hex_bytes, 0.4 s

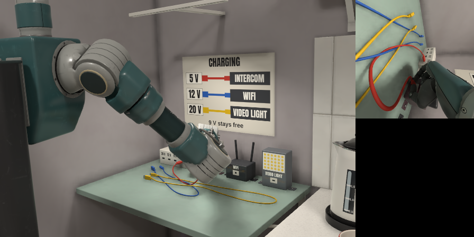R 81 429 1327, 42 78 46, -77 4 64, 2, tips 18 34 107, 18 57 108, 7 45 63, -10 43 55, -22 42 51. Base. Camera 455, -1 17 99, 100 5 0

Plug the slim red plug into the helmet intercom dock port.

7E47FC8118078047E5FFF800800800800800800800800800800800800800800800800800800
